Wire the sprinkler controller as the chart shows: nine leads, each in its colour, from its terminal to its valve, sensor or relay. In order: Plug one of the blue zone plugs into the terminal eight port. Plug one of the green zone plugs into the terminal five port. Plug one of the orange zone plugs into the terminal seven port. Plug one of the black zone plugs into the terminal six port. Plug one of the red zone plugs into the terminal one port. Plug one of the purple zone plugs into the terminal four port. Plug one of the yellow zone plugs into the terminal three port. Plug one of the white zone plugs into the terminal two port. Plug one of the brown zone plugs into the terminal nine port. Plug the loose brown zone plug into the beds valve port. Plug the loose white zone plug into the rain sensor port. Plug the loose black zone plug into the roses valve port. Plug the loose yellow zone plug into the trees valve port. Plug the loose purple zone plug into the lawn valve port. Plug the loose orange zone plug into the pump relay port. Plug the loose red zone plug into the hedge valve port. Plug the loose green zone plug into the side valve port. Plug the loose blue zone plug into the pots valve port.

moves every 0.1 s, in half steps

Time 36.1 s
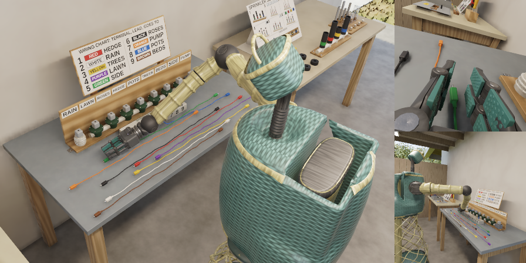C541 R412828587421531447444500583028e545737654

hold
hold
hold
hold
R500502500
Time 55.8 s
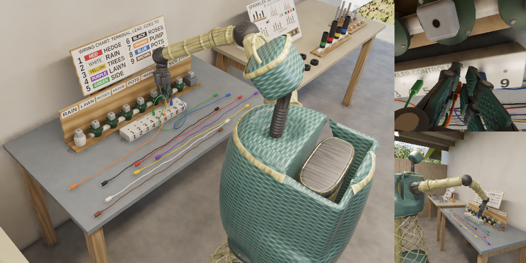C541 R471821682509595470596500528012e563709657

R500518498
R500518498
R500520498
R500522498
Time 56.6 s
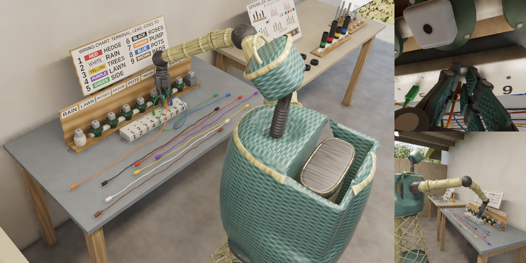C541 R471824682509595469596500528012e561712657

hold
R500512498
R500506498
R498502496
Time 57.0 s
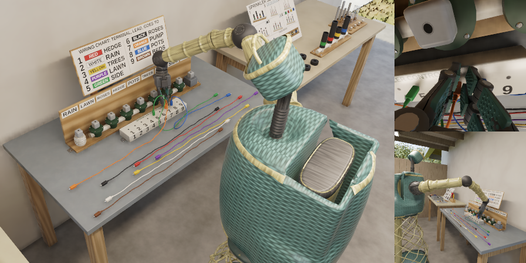C541 R471824682509595470596500528012e562712657

R498500496500500502510
hold
R500500500
R502498500
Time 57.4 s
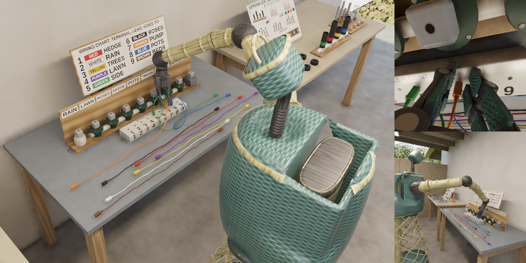C541 R471824682509595470596500528022e562712657

R502498500
hold
hold
hold
R498488502
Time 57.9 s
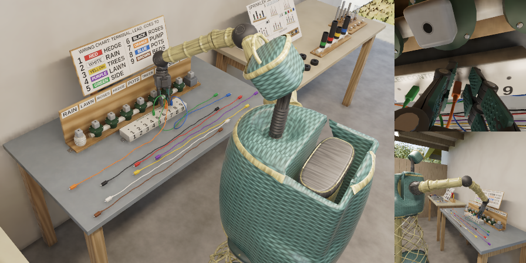C541 R471824682508595470596500528022e562712657

R497472508
R494450517502502500500
R494430525506504499500
R501412530514510503500
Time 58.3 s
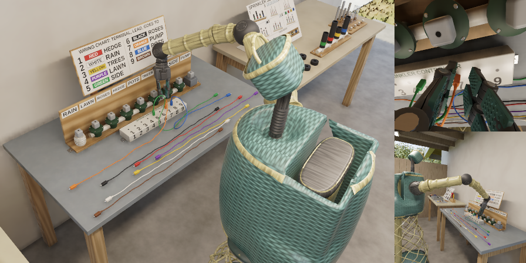C541 R470812687507596473597500526022e563707656

R511406529525518506503e552432493
R533416525537524506500e578426494
R552432519543530506500e587418487
R569452511547534503500e589420481
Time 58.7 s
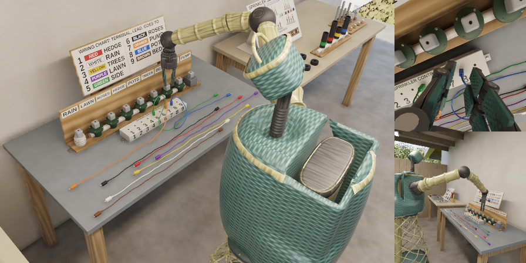C541 R479796692500600499600500506025e578691654

R585472504550536501500e576420472
R598494498554536497500e548414461
R606508493554538493500e511412453
R608522491553538487500e471422453
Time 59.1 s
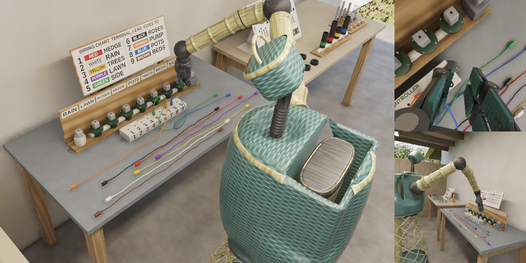C541 R500796691507593536598501479025e590673647

R607534489553538483500e435440456
R603544488552540479500e402466464
R597550488552540475503e379496472
R591558487549538471500e361528482
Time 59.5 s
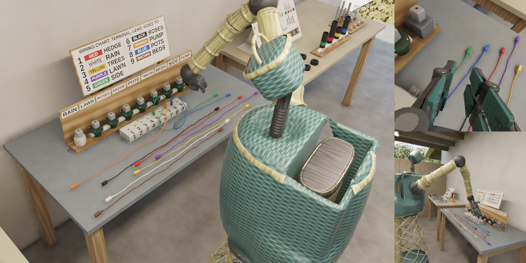C541 R519804689530574560589500455025e573665639

R585566487549538469500e350558491
R575572488545538467500e351588499
R561576490539534468500e363610502
R543572490529526473500e392608503
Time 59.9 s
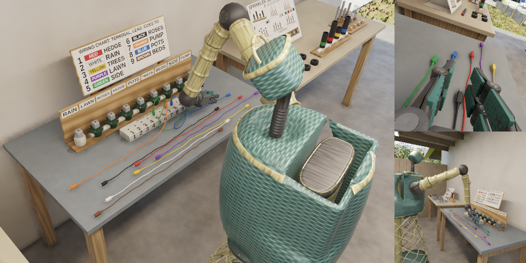C541 R537820687562540567573501432028e545681639

R529562491520520480500e424596506
R516544494511512487500
R508528497
hold
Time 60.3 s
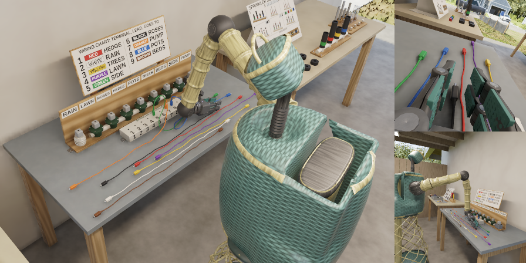C541 R540829687570531565568500427028e533696639

R500502498
hold
hold
R502502500500498500500
R504504500500494500500
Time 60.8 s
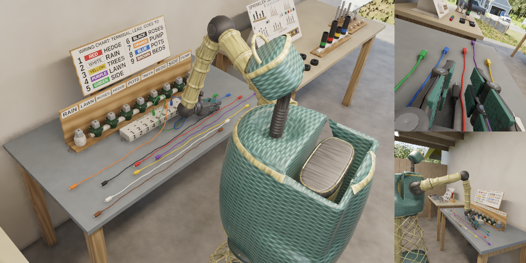C541 R540829687569531565568500427028e533696639

R504508500500492500500
R504512502500492500500
R502514502500492500500
R502514500
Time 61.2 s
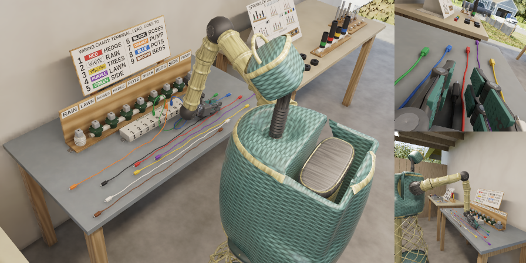C541 R541831687566531569572500431028e532697639

R500510500500498500500
R500506500
hold
hold
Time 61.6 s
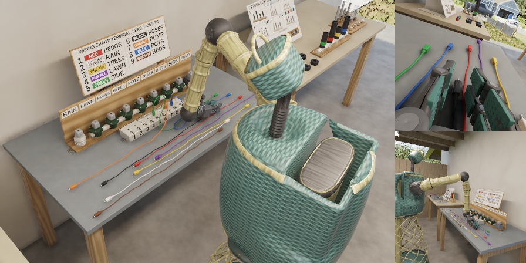C541 R541833687565531570573500432028e531699639

R500500498500500500472
hold
hold
R500500500
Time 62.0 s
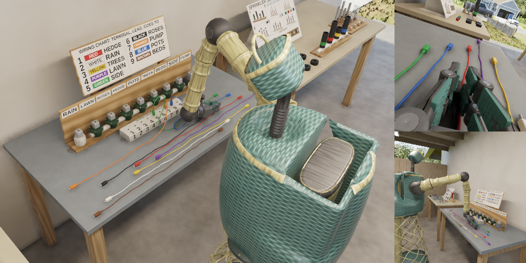C541 R541833687565531570573500432012e531699639

hold
hold
R498494498e508494503
R498484498498498502500
R496470496493494507500
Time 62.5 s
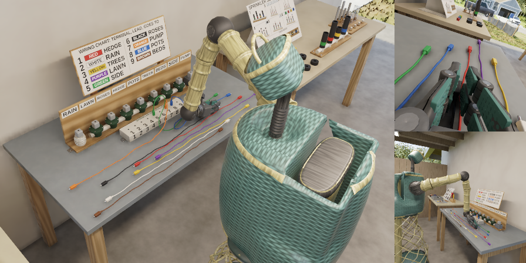C541 R540832687564532570574500432012e533697639

R489454493489490511500
R477444490483484514500e558418494
R471440489478482516500e578412496
R465442489474480519500e584416494
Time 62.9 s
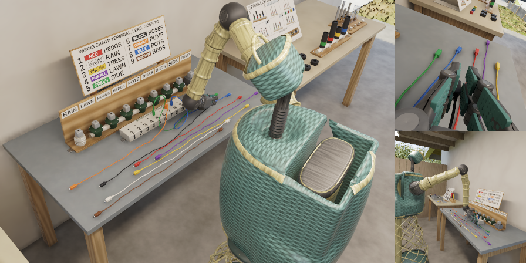C541 R536821685553546571580500441012e544681638

R459446490474480519500e586424493
R452450487474480517500e584436494
R452452487471480515500e586446495
R448456487471480515500e582456496
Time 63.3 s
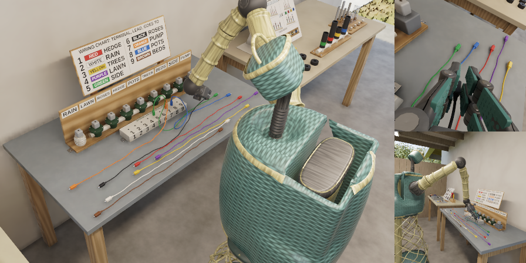C541 R525809682533568565589500455012e562666637

R444460487471480515500e576466498
R440464486471478513500e568478501
R438466486469478511500e563488506
R436470486469480509500e558500512
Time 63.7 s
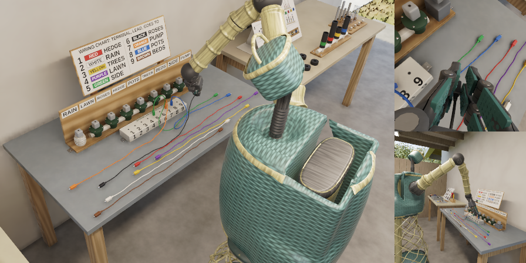C541 R514802680519582555595500468012e577661637

R435474488469480509500
R435480488469478509500
R433482489469478507500
R430486487468480505500
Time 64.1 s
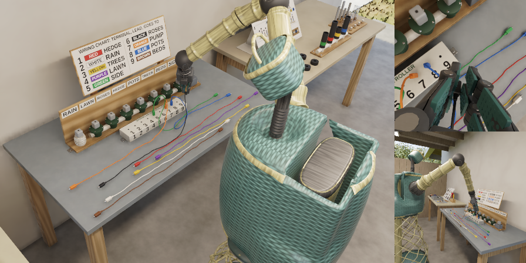C541 R498797677505594534599500485012e585664640

R430492487466480505500e512552535
R431500489466480503500e504562540
R431506491466478501500
R431512491468478501500
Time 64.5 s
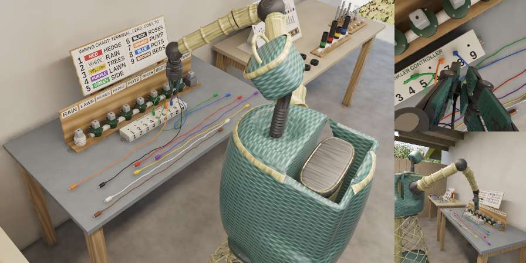C541 R483796675501599511600499501012e584675648

R433518491468480499500
R437528492468480497500
R441536496468480497500
R448546499468480497500
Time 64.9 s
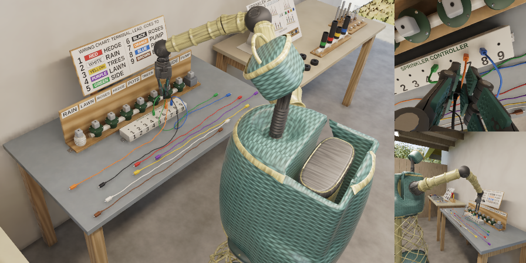C541 R470802674503599487599499517012e573690653

R454550499470482497500
R462550498476484496500
R474544497483488496500
R486532497492494497500
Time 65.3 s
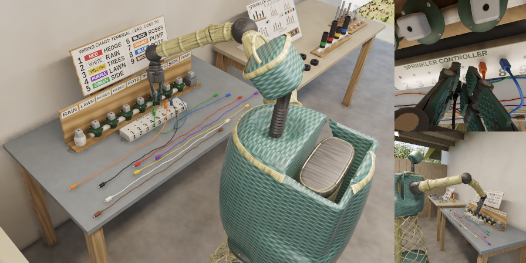C541 R462812674508595471596500527012e561704655

R494520499496498498500
hold
hold
hold
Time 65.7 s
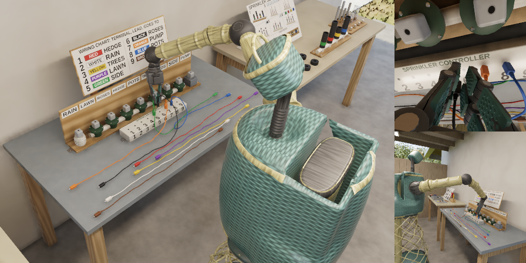C541 R462814674509595470596500527012e559707655

hold
hold
R502500500
hold
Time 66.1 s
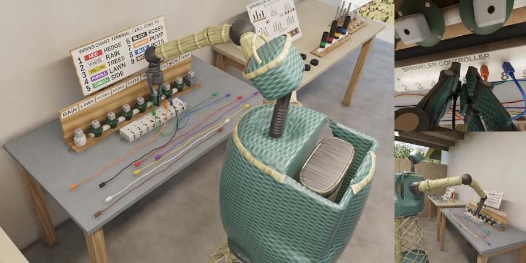C541 R462814674509595471596500527012e559707655

R502498500
hold
hold
hold
R502502498
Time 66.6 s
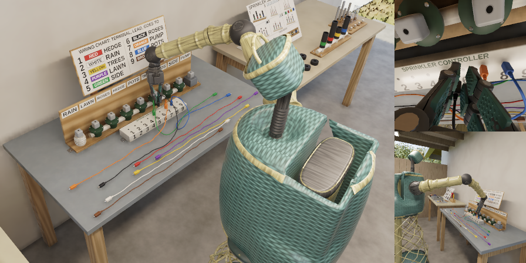C541 R462814674509595471596500527012e559706655

R504508500
R506514501e507512505
R506518503
R506520503
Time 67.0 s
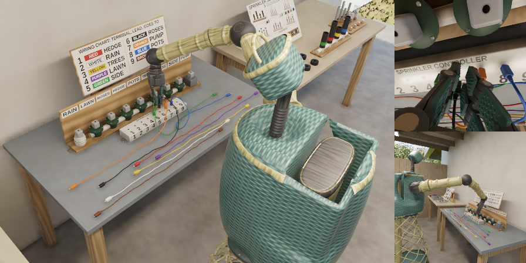C541 R464817675509595471596500527012e560708655

R502520500
R502520498
R502518498
R500518500
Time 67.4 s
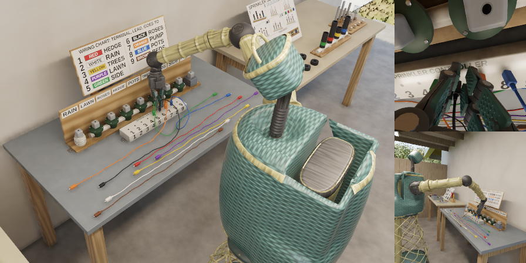C541 R464822675509595470596500527012e559711656

R500518500
R500520500
R500522500
R498522498
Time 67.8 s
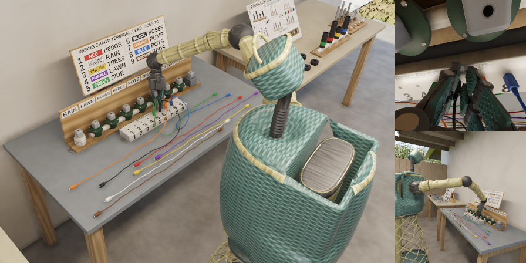C541 R464824675509595470596500527012e558712656

R498520498
hold
hold
R500510498
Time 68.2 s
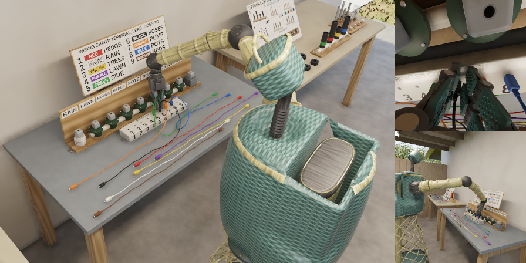C541 R464824675509595469596500528012e558713656

R500506498
R500502498
R498500498502500502510
hold
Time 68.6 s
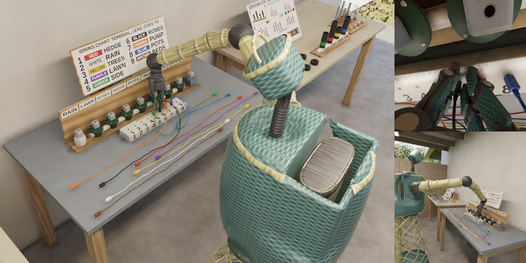C541 R464824675508595470596500528019e558712656

R500500500
R502498500
hold
hold
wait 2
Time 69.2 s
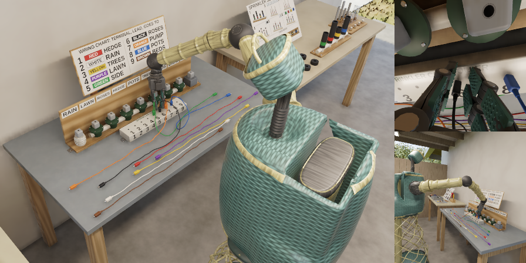C541 R464824675508595471596500528022e559712656

hold
R498500498
hold
hold
R500498498
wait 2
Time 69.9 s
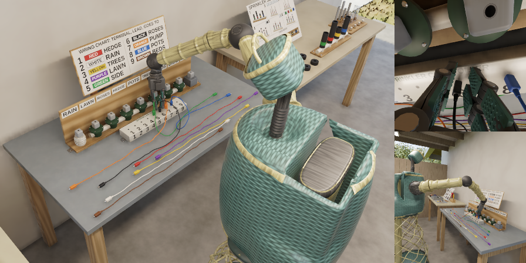C541 R464824675508595471596500528022e558712656

R496488502
R495474507
R493454515
R494436523502504500500
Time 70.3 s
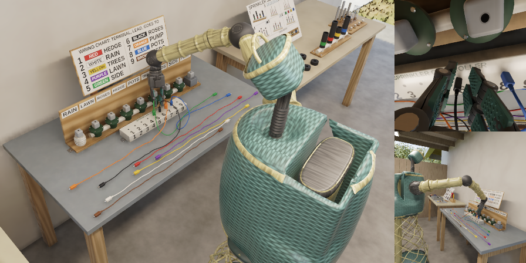C541 R463819677508595471596500527022e559710655

R492424523506516501500e518466496
R492424517510526501500e522460496
R490430503514540501500
R489440489518550500500
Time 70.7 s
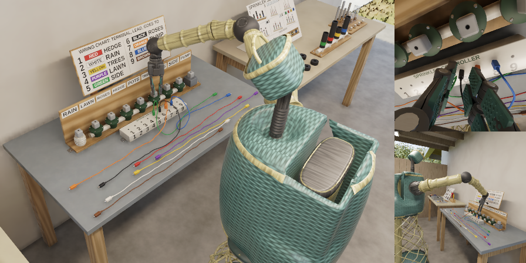C541 R461803680502597476600500509022e563700654

R492452477522556500500
R493462467524560498500
R491470455521560494500
R491478449521560492500
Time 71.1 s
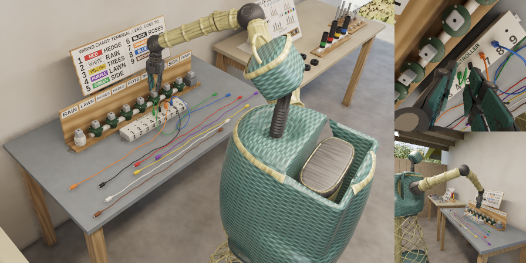C541 R459795673497600493594500466022e563683647

R491484447521560488500e450426441
R492488442519560486503
R494494442517560484500
R494498442516560482500
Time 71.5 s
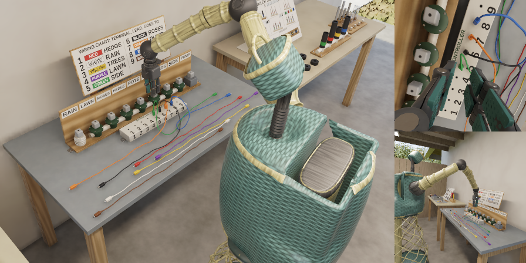C541 R458793663505600505574500432025e551668633

R492502440514560480500
R492504439512560481500
R494506440508560479500e424496443
R496508440506558477500e431508455
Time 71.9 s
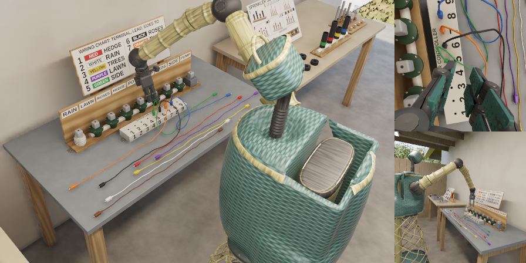C541 R457793650522597509537500407025e533663618

R496510442504558478500
R494510442502560478500
R494510440498560476500
R494512440496560476500
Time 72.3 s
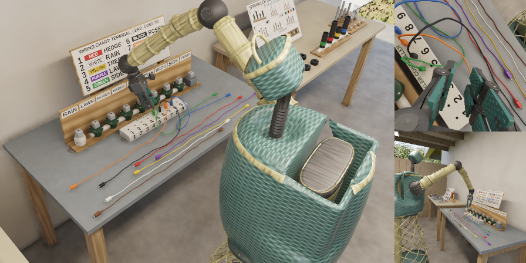C541 R456795636541591495487500401025e520667610

R494516442494560479500
R496516442490560479500
R496516440488560481500
R494518442486560481500e494536525
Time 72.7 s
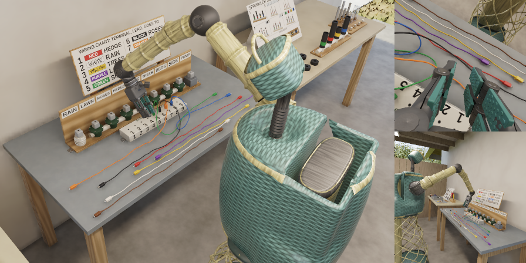C541 R454799624547583470446500416025e514673610

R494518442484560483500
R494520444482560486500
R496522444481560488500
R496522444479562490503
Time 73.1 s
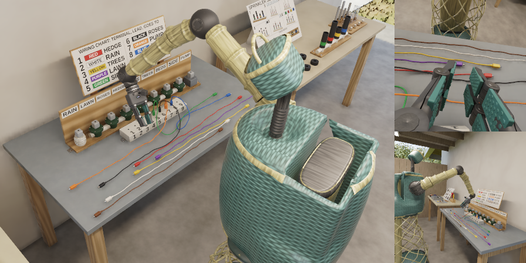C541 R453803611537572442415501448025e515679616

R493522446477562492503
R493524446475562494500
R493526448476562498500
R493528450476562500500
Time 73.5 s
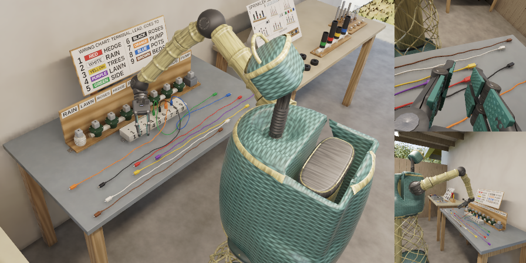C541 R451808599508559420400501490028e523684626

R493528452476562502500
R491532455479562506500
R492534457479562508500
R494536458479560510500
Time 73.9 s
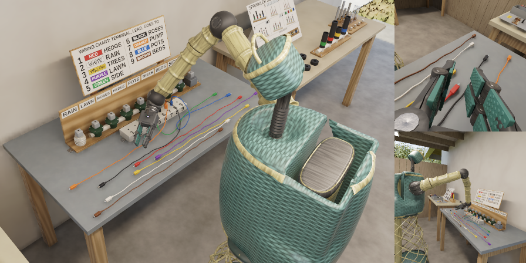C541 R449814590475547415404501529028e537692640

R494540464481556512500
R495542472485550512500
R498540480491540509500
R501534488495526507500
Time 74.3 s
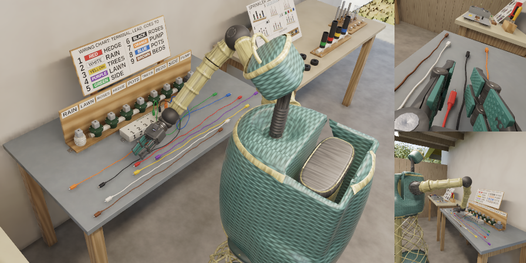C541 R448824583439533428424501565028e556715656

R501526494497514506500
R500516498
R500508500
hold
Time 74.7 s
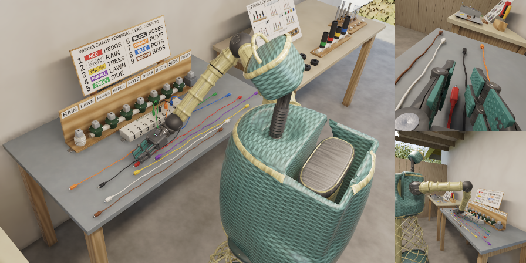C541 R448828582434530431428500569028e560724659

hold
R500498498
hold
R498502498
R498506498
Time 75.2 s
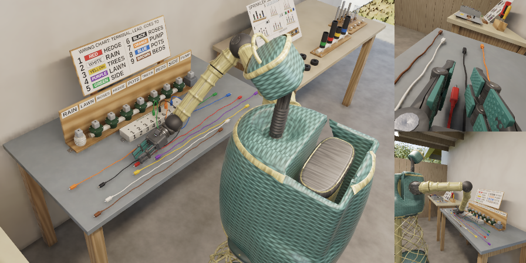C541 R448828582434530431428500569028e560725659

R498510498
R500514500
R500516500500498500500
R500514498
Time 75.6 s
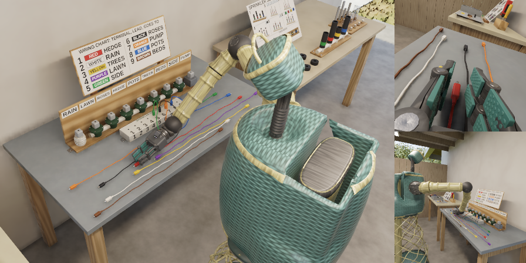C541 R447831582435530431427500569028e559727658

R498510498
R500506500
hold
hold
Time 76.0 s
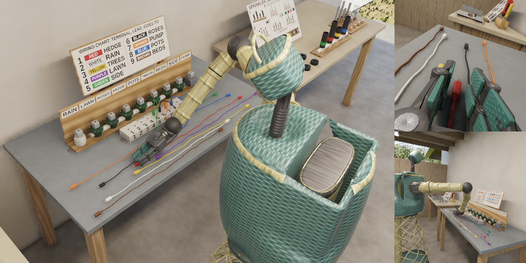C541 R447833582435530431427500569028e558728658

R500500500500500500472
hold
hold
R500500498
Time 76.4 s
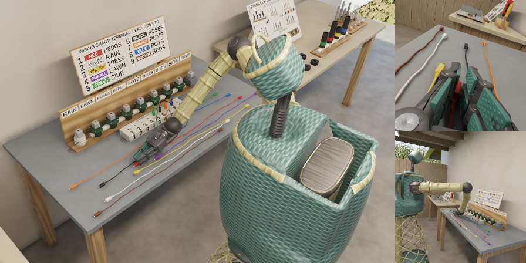C541 R447833582435530431427500569012e558728658

hold
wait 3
Re508510503
Re525524510
Re535536513
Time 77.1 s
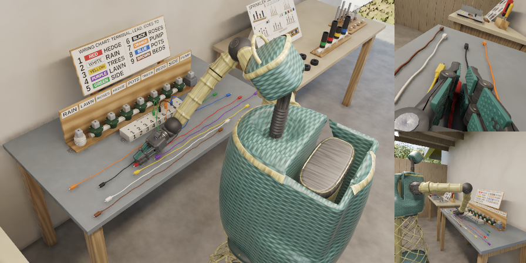C541 R447833582435530431427500569012e561730659

R500500498e535536513
Re533536511
R500496500502502498500e527522507
R502490502502502498500
